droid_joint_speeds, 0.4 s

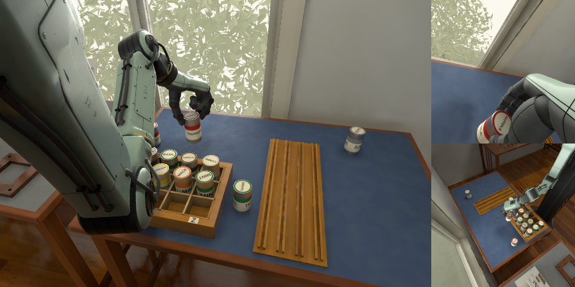R joints -28 8 108 -30 -93 48, 569 154 187, 1 0 -100, 88 -47 1, 42, tips 19 24 149, 31 84 150, 8 85 149, -14 51 68. Torso joints 779. Base. Camera -23 -220 622, 71 35 -61, 43 -90 -3

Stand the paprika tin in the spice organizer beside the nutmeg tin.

[-0.54, -0.07, 0.28, -0.32, -0.61, 0.54, 0.77, 0.000, 0.000, 0.000, 0.000, 0.000, 0.000, 0.000, 0.000, 0.000, 0.000, 0.000, 0.000, 0.000, 0.000, 0.000, 0.000]
